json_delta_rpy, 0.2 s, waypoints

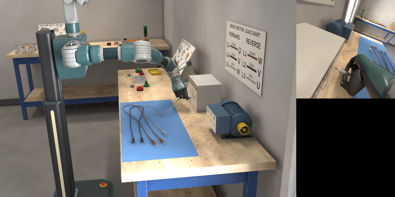R 658 -81 882, 33 -2 -95, -4 -100 1, 2, tips 19 34 106, 19 57 108, 6 45 63, -10 43 56, -22 41 51. Base. Camera 300 -1788 1502, 8 94 -33, 99 -9 -4

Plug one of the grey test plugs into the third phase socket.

{"arm": {"position": {"x": 6.0, "y": 0.7, "z": 0.1}, "grip": 0.00, "thumb": {"thumb_x": -0.1, "thumb_y": 6.5, "thumb_z": -3.1}, "index": {"index_x": 1.1, "index_y": -6.0, "index_z": -2.9}, "middle": {"middle_x": 0.0, "middle_y": -0.4, "middle_z": 0.3}, "ring": {"ring_x": -0.2, "ring_y": -0.3, "ring_z": 0.0}, "little": {"little_x": 0.4, "little_y": 0.0, "little_z": 0.0}}, "base": {"forward": -0.4, "left": -0.2, "turn_left": 0.0}}
